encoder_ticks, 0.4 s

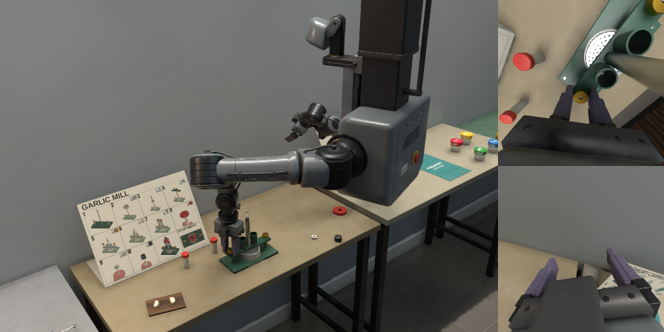R joints 20 49 -28 134 23 -100 2, 514 -337 1140, 71 -40 -58, -3 -84 54, 94. L joints 93 39 -122 105 -60 -6 -109, 436 225 888, 0 0 -100, -99 -12 0, 31. Torso joints 478. Base. Camera -520 1369 1919, 54 -72 -43, -81 -58 -4
2277,2602,1724,3568,2310,910,2074,94,3106,2497,656,3248,1367,1985,805,31,478,0,0,2048

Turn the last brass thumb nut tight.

2272,2607,1719,3566,2310,919,2083,94,3042,2518,739,3233,1316,1953,1370,31,483,0,0,2048
